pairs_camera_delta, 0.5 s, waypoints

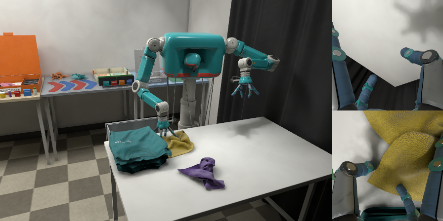R -16 180 1647, 5 93 35, -31 35 -89, 49, tips 0 -31 123, 94 0 110, 0 32 122, -93 0 111. L 523 -96 1608, 3 100 6, -27 -4 96, 60, tips 0 37 123, 95 0 110, 0 -37 123, -95 0 110. Base. Camera 1615, 3 -92 -39

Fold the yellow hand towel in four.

R: position x=+0 y=+2 z=+2 rotation rx=+0.5 ry=+0.0 rz=-0.1 grip=-34 thumb thumb_x=+0 thumb_y=+15 thumb_z=-3 index index_x=-9 index_y=+0 index_z=+7 middle middle_x=+0 middle_y=-17 middle_z=-4 ring ring_x=+6 ring_y=+0 ring_z=+5 | L: position x=+0 y=+0 z=+0 grip=+1 thumb thumb_x=+0 thumb_y=+0 thumb_z=+0 index index_x=+2 index_y=+0 index_z=-2 middle middle_x=+0 middle_y=+0 middle_z=+0 ring ring_x=-2 ring_y=+0 ring_z=-1 | base forward=+0 left=+0 turn_left=+0.0
